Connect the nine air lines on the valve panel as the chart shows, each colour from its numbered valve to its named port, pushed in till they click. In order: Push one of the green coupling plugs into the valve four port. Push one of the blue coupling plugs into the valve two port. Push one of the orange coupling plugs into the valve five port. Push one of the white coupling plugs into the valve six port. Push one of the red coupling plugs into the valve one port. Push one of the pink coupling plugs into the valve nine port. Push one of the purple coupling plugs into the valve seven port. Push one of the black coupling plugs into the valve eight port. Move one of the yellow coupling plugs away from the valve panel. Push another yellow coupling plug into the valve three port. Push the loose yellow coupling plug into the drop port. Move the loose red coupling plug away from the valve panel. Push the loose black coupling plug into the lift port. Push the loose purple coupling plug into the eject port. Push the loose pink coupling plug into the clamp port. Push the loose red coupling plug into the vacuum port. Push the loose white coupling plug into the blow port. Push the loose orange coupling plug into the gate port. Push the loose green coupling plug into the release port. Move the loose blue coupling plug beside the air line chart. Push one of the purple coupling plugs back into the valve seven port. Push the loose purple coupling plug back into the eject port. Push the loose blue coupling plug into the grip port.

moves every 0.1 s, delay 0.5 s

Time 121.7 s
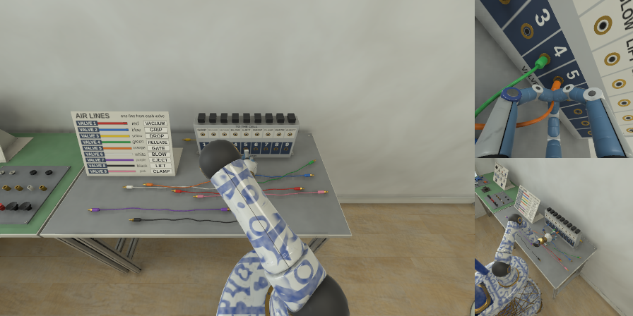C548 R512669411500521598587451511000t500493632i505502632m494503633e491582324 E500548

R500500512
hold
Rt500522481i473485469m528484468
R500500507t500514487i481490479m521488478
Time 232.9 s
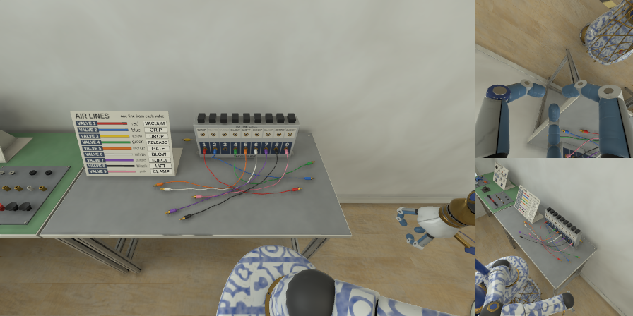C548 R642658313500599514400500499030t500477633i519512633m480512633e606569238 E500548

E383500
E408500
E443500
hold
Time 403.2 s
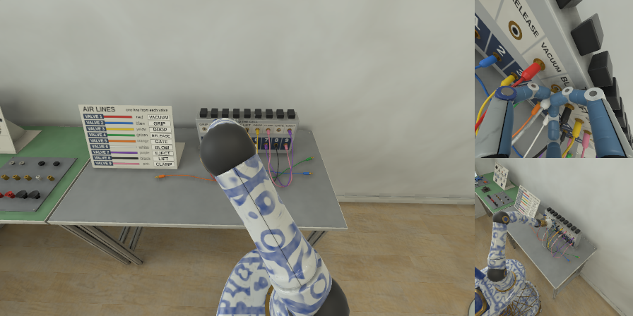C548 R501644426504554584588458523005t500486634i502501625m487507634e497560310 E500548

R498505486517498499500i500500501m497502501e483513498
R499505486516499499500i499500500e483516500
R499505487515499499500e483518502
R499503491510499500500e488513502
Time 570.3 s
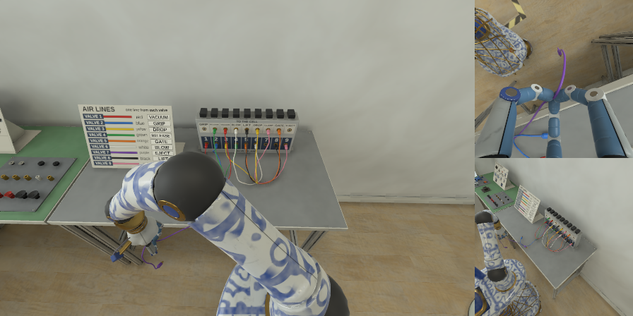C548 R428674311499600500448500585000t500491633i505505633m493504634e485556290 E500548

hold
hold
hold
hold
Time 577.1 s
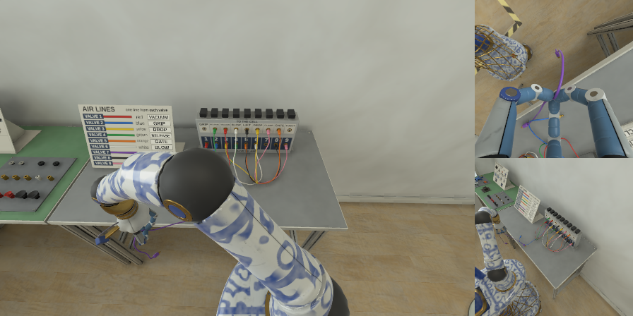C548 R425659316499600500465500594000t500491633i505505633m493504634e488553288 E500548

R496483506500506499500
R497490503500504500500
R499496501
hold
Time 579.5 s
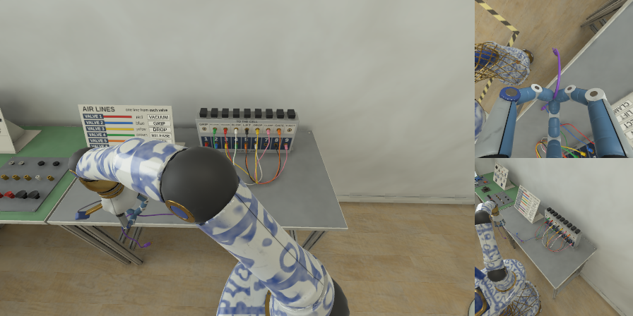C548 R421643321499600500484500599000t500491633i505505633m493504634e490552287 E500548

hold
hold
hold
hold
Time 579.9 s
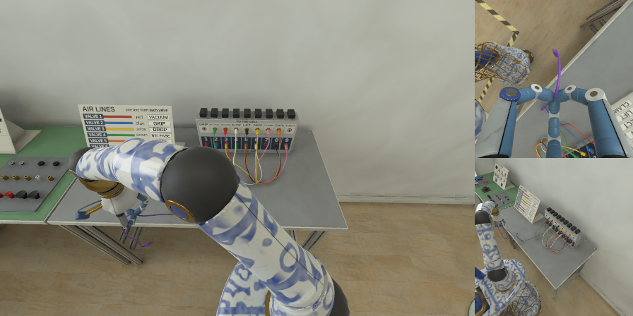C548 R421643321499600500484500599000t500491633i505505633m493504634e490552287 E500548

hold
hold
hold
hold
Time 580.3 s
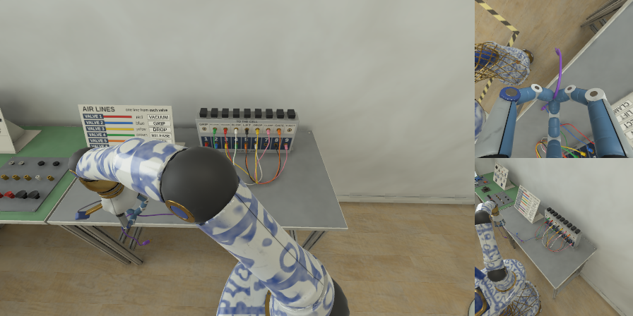C548 R421643321499600500484500599000t500491633i505505633m493504634e490552287 E500548

hold
hold
hold
hold
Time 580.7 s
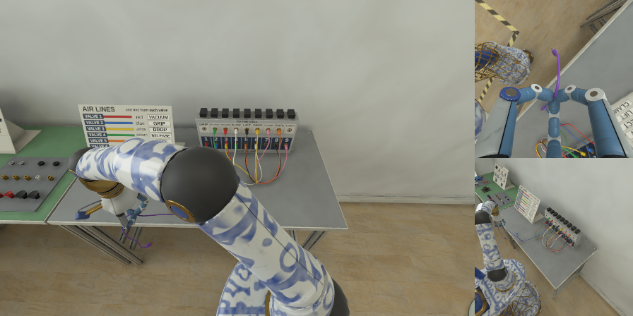C548 R421643321499600500484500599000t500491633i505505633m493504634e490552287 E500548

hold
hold
hold
hold
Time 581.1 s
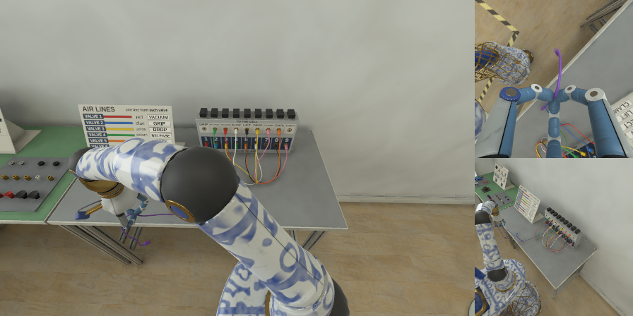C548 R421643321499600500484500599000t500491633i505505633m493504634e490552287 E500548

hold
hold
hold
hold
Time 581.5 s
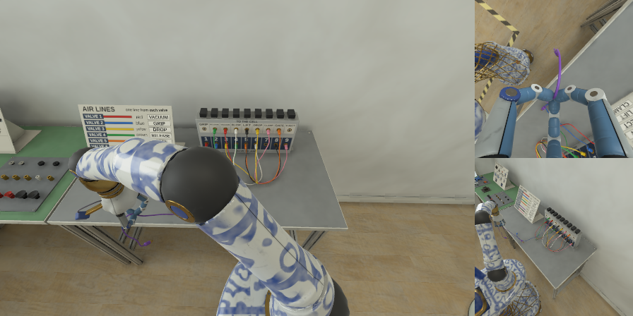C548 R421643321499600500484500599000t500491633i505505633m493504634e490552287 E500548

hold
hold
hold
hold
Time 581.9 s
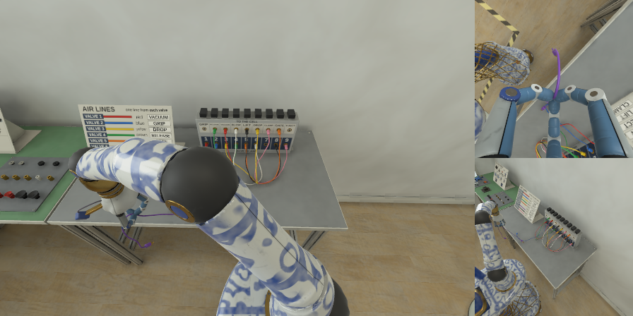C548 R421643321499600500484500599000t500491633i505505633m493504634e490552287 E500548

hold
hold
hold
hold
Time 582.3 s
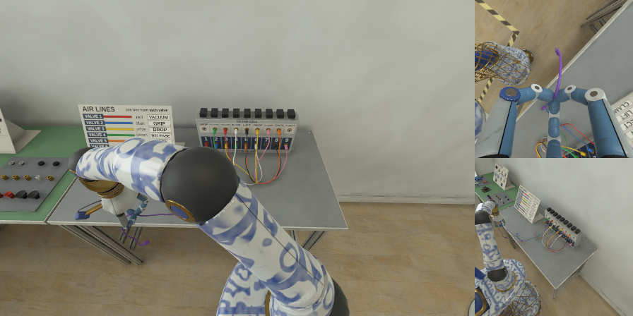C548 R421643321499600500484500599000t500491633i505505633m493504634e490552287 E500548

hold
hold
hold
hold
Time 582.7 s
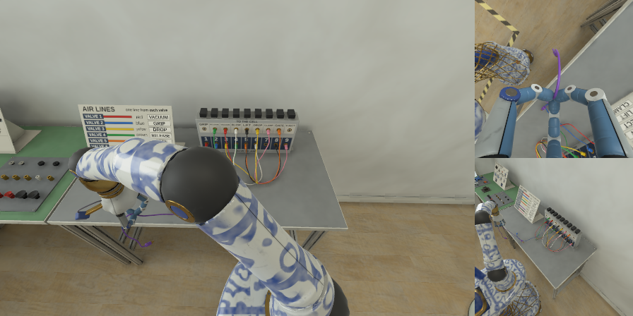C548 R421643321499600500484500599000t500491633i505505633m493504634e490552287 E500548

hold
hold
hold
hold
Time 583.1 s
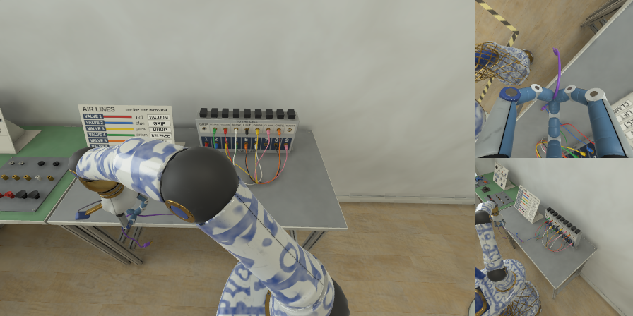C548 R421643321499600500484500599000t500491633i505505633m493504634e490552287 E500548

hold
hold
hold
hold
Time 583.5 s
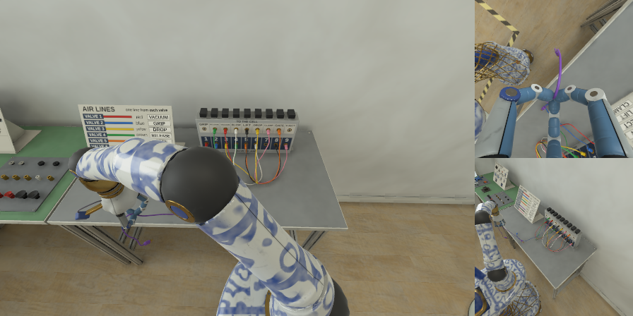C548 R421643321499600500484500599000t500491633i505505633m493504634e490552287 E500548

R501498501
R505490505
R510481509
R513475512
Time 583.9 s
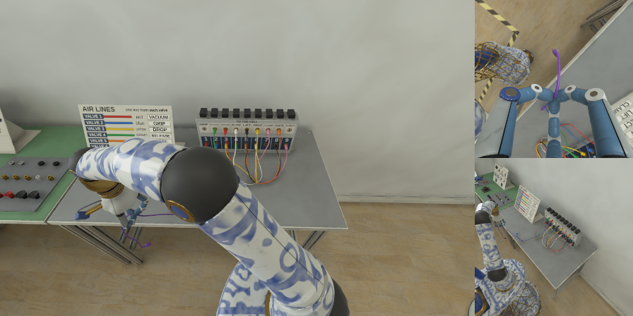C548 R421643321499600500484500599000t500491633i505505633m493504634e490552287 E500548

R514473513
R513472513
R514473513
R515473514
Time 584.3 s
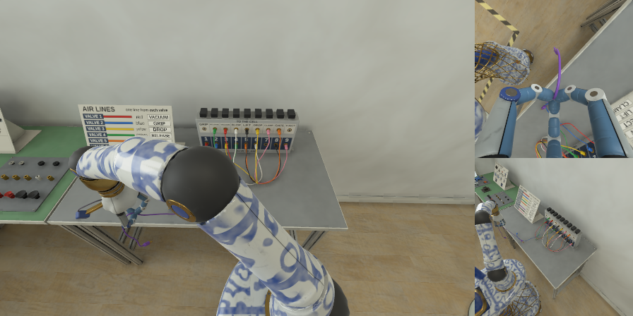C548 R422641322500600500484500599000t500491633i505505633m493504634e491551287 E500548

R515474514
R515475515
R516477515
R518477516
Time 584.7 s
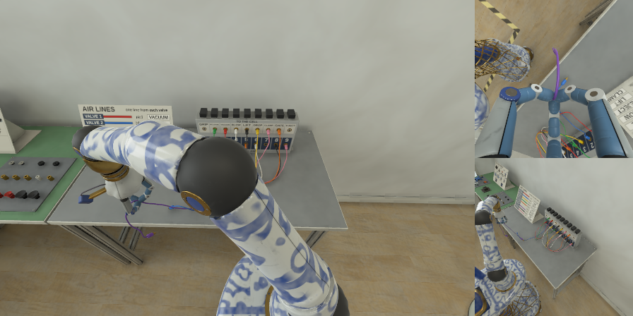C548 R427631327499600500484500599000t500491633i505505633m494504634e496547287 E500548

R520478516
R520479516
R519480516
R520480516
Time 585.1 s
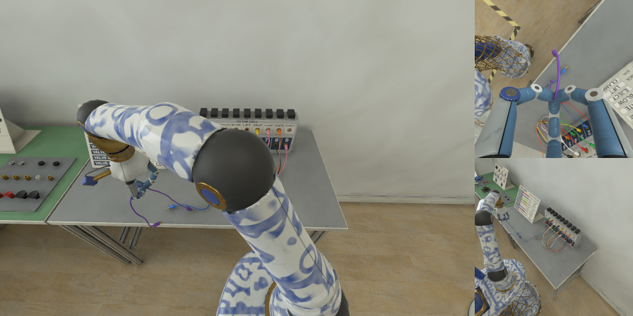C548 R433620333499600500484500599000t500491633i505505633m494504634e501544288 E500548

R520479516
R519478515
R518477513
R518475512
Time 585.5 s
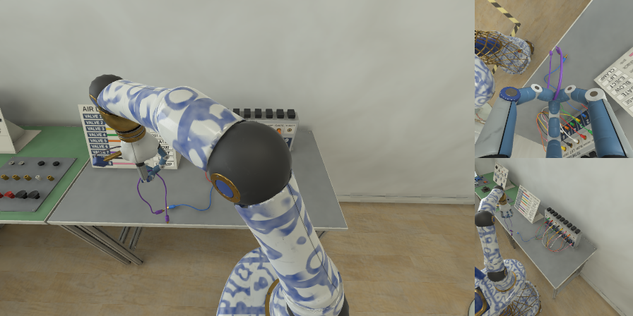C548 R441610339499600500484500599000t500491633i505505633m494504634e505542289 E500548

R518474510
R517474509
R516474508
R514476507
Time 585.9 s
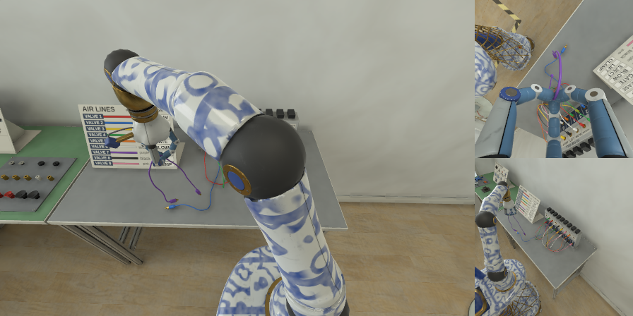C548 R449602346499600500484500599000t500491633i505505633m494504634e509541290 E500548

R511480505
R506488503
R503496501
hold
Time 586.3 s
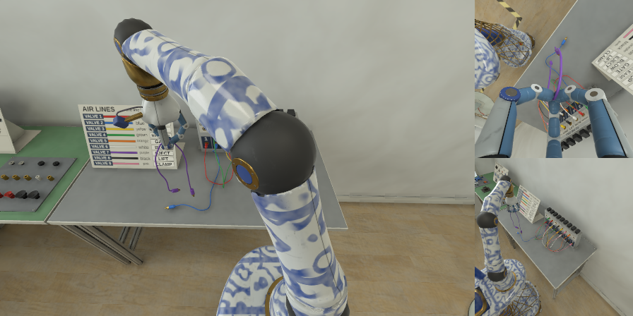C548 R457591350499600500484500599000t500491633i505505633m494504634e511541291 E500548

R500500500
hold
hold
hold
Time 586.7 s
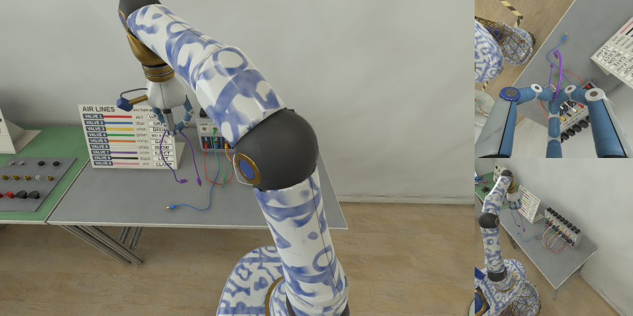C548 R461583352499600500484500599000t500491633i505505633m494504634e512541292 E500548

hold
hold
hold
hold
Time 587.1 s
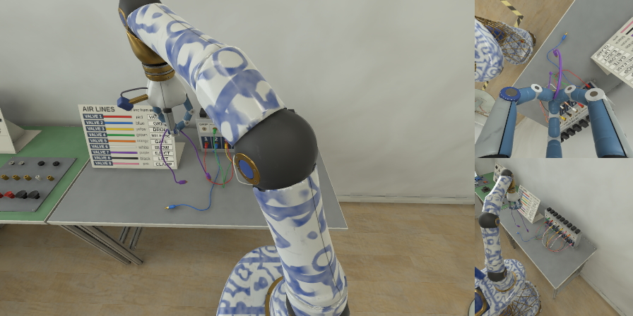C548 R461583352499600500484500599000t500491633i505505633m494504634e512541292 E500548

hold
hold
hold
hold
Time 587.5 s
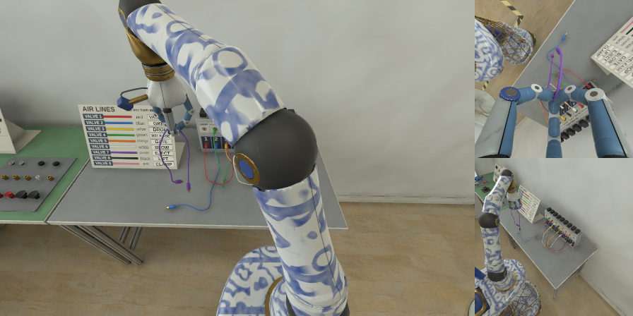C548 R461583352499600500484500599000t500491633i505505633m494504634e512541292 E500548

hold
hold
hold
hold
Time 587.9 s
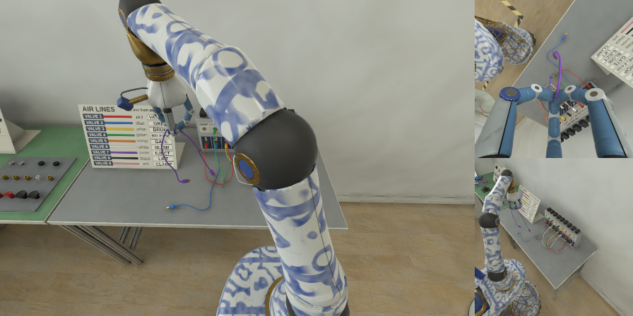C548 R461583352499600500484500599000t500491633i505505633m494504634e512541292 E500548

hold
hold
hold
hold
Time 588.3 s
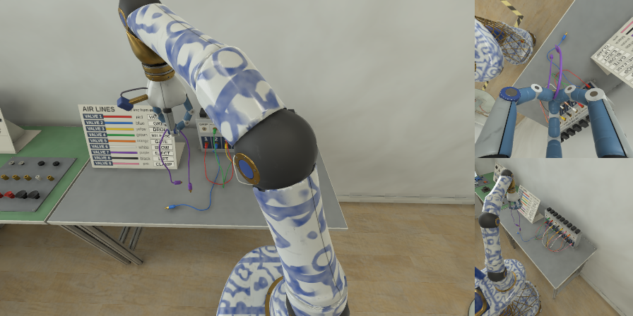C548 R461583352499600500484500599000t500491633i505505633m494504634e512541292 E500548

hold
hold
hold
hold
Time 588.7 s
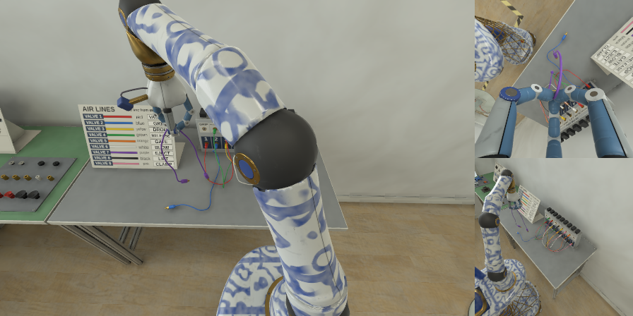C548 R461583352499600500484500599000t500491633i505505633m494504634e512541292 E500548

hold
hold
hold
hold
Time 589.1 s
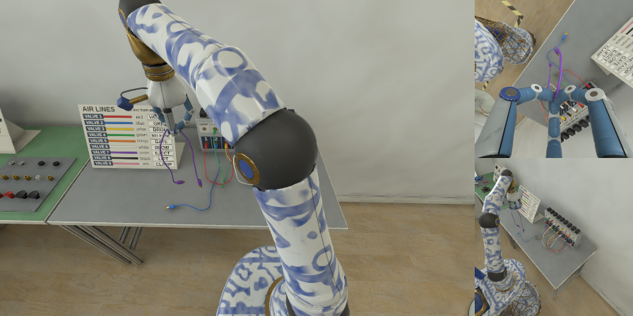C548 R461583352499600500484500599000t500491633i505505633m494504634e512541292 E500548

hold
hold
hold
hold
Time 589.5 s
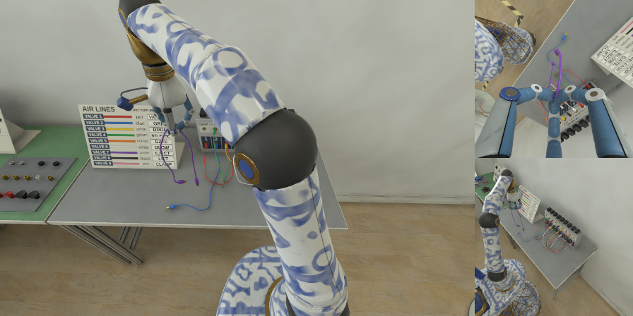C548 R461583352499600500484500599000t500491633i505505633m494504634e512541292 E500548

hold
hold
hold
hold
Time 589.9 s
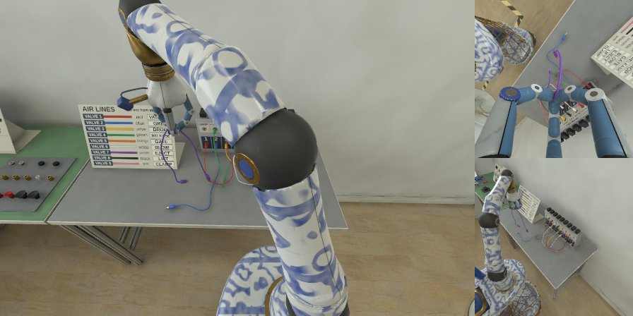C548 R461583352499600500484500599000t500491633i505505633m494504634e512541292 E500548

hold
hold
hold
hold
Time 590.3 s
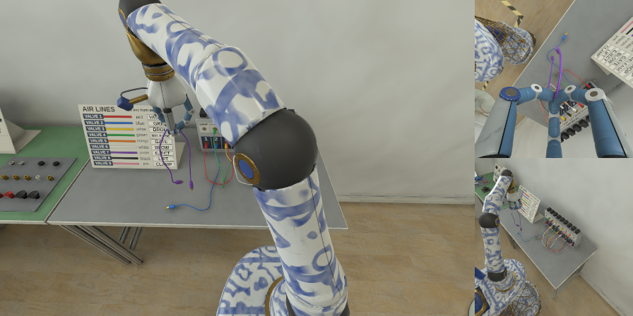C548 R461583352499600500484500599000t500491633i505505633m494504634e512541292 E500548

hold
hold
hold
hold
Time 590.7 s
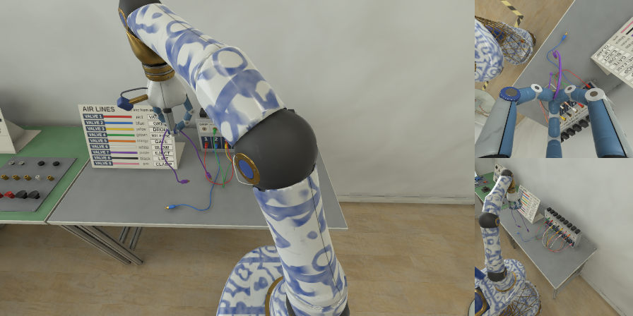C548 R461583352499600500484500599000t500491633i505505633m494504634e512541292 E500548

hold
hold
hold
hold
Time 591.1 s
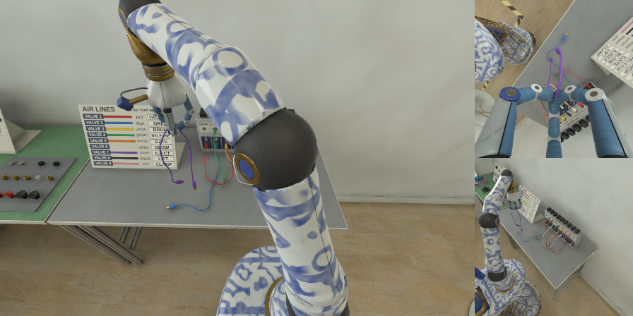C548 R461583352499600500484500599000t500491633i505505633m494504634e512541292 E500548

hold
hold
hold
hold
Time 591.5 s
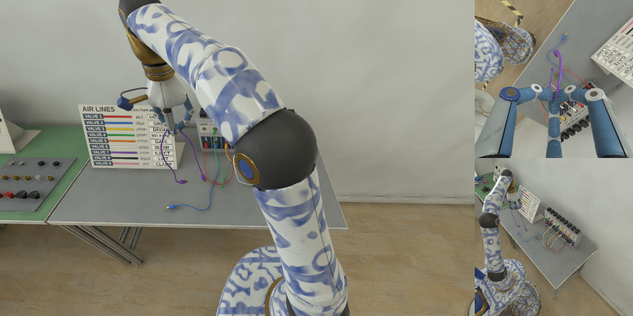C548 R461583352499600500484500599000t500491633i505505633m494504634e512541292 E500548

hold
hold
hold
hold
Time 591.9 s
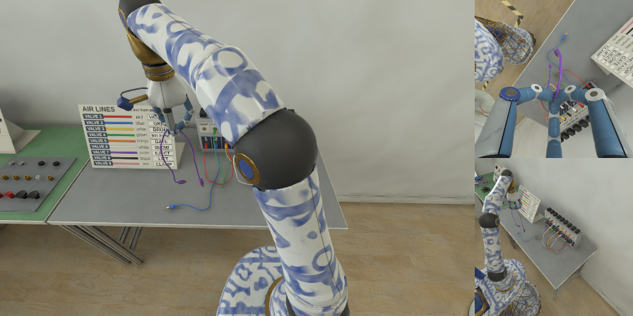C548 R461583352499600500484500599000t500491633i505505633m494504634e512541292 E500548

hold
hold
hold
hold
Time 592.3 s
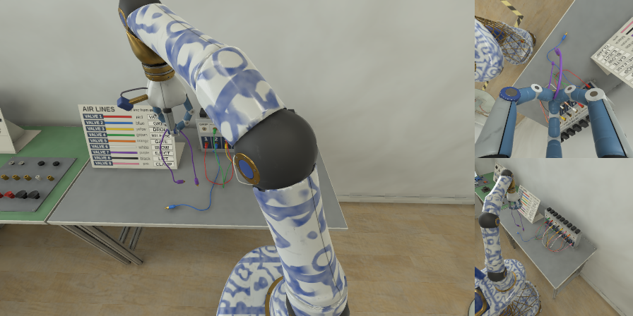C548 R461583352499600500484500599000t500491633i505505633m494504634e512541292 E500548

hold
hold
hold
hold
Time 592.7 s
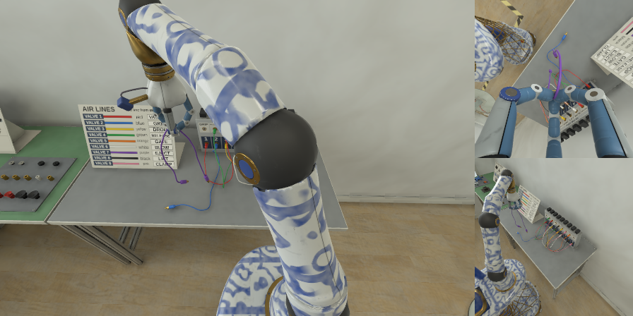C548 R461583352499600500484500599000t500491633i505505633m494504634e512541292 E500548

hold
hold
hold
hold
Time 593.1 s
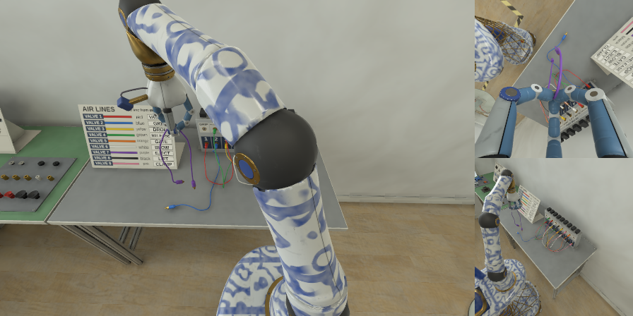C548 R461583352499600500484500599000t500491633i505505633m494504634e512541292 E500548

hold
hold
hold
hold
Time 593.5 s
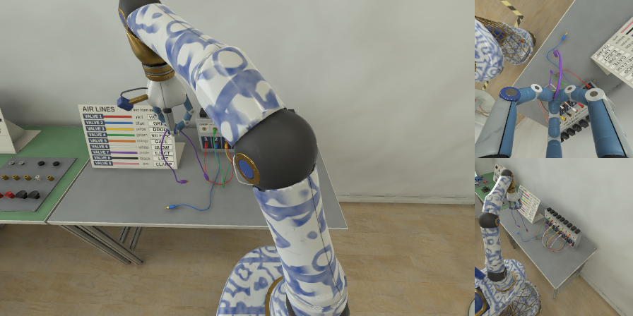C548 R461583352499600500484500599000t500491633i505505633m494504634e512541292 E500548

R510499500500498500500
R520499500500495500500
R528498499501492500500
R532497499500491500500
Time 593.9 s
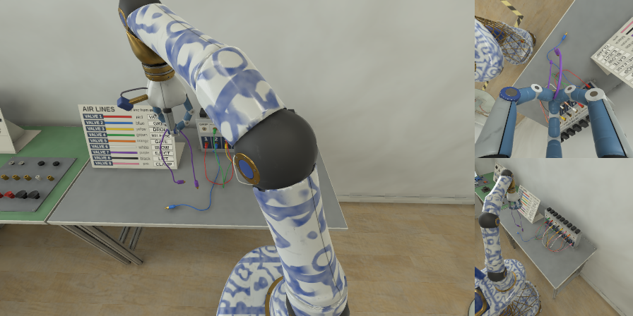C548 R461583352499600500484500599000t500491633i505505633m494504634e512541292 E500548

R536497499500490499500
R541497499500489499500
R544497499500488499500
R546497499500488500500
